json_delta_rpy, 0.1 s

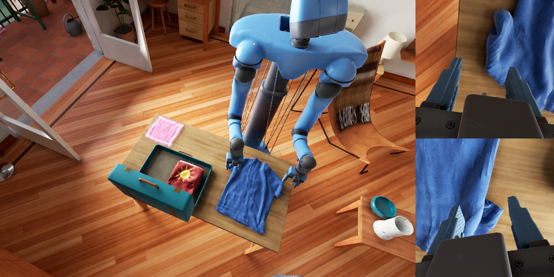R 420 -158 97, 15 7 -99, 18 -98 -4, 60. L 437 187 99, 14 -7 -99, -18 -98 5, 60. Base. Camera 998 -238 1310, -52 -8 -85, -22 97 4

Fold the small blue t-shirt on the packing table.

{"right": {"position": {"x": -4.2, "y": -1.3, "z": 1.5}, "rotation": {"roll": 0.4, "pitch": -0.3, "yaw": -2.9}, "grip": 0.61}, "left": {"position": {"x": 13.2, "y": -17.3, "z": 2.4}, "rotation": {"roll": -0.5, "pitch": -1.5, "yaw": 0.0}, "grip": 0.60}}
